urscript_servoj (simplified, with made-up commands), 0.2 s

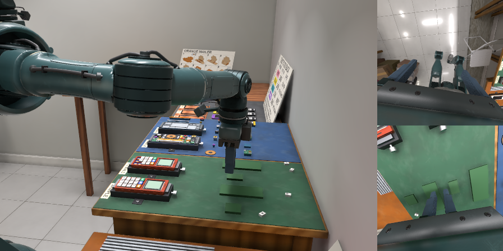R joints 76 95 -86 91 -89 80 -107, 339 -577 56, 0 0 -100, 97 24 0, 18. L joints 122 49 -90 125 -58 97 -102, 313 162 270, 0 0 -100, 0 -100 0, 110. Torso joints 372. Base. Camera -349 -828 428, 83 44 -34, 47 -88 0
right: servoj([1.3312, 1.6528, -1.5006, 1.5922, -1.5510, 1.4031, -1.8712])
right: rq_move(214)
left: servoj([2.1333, 0.8491, -1.5691, 2.1766, -1.0208, 1.6991, -1.7755])
left: rq_move(0)
set_torso([0.372])
set_base([0.000, 0.000, 0.0000])

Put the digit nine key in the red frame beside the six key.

right: servoj([1.3195, 1.5778, -1.4807, 1.3163, -1.5373, 1.4177, -2.0466])
set_base([0.000, 0.000, 0.0003])
